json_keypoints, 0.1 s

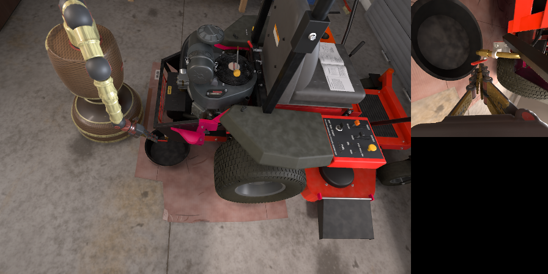R 426 -372 290, 74 -1 -67, 67 0 74, 0. Camera 613 -1182 1727, 10 51 -86, 99 -1 11
{"arm": {"points": [337.2, -370.8, 371.2, 419.1, -371.7, 282.9, 432.6, -371.8, 297.7]}}

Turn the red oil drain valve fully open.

{"arm": {"points": [348.4, -370.5, 352.2, 430.1, -371.6, 263.7, 443.8, -371.7, 278.8]}}
